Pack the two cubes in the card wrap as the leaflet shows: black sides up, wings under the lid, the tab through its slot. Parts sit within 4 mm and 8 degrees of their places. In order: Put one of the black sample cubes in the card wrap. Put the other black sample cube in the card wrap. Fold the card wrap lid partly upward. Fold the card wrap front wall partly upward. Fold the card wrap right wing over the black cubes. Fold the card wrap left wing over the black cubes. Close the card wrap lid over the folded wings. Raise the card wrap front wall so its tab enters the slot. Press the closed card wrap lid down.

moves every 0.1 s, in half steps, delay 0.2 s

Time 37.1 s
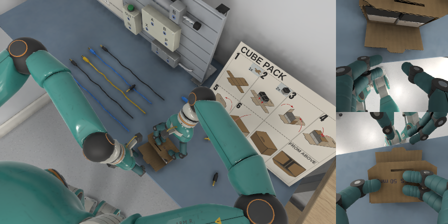C566 R503683299462587468435500576030t500475629i512523630m488523630e544613247 L480692287530595500563481424030t500524646i512477646m488477646e412625341

hold
hold
R498502499 L508500505503500499500
R496504500m500501501 L515500510507500500500
R496504500 L518502509519498496500
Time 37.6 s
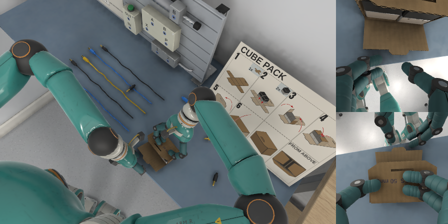C566 R503683299462587468435500576030t500475629i512523630m488523630e544613247 L480693287529596498562479424030t500524646i512477646m488477646e412626342

R497502498m500501502 L519502507532496490500
R497500498m500502502 L517504506547496482500
L516502508553496476500
L514498508546498467500i500501500
R500502500 L512494507535500463500
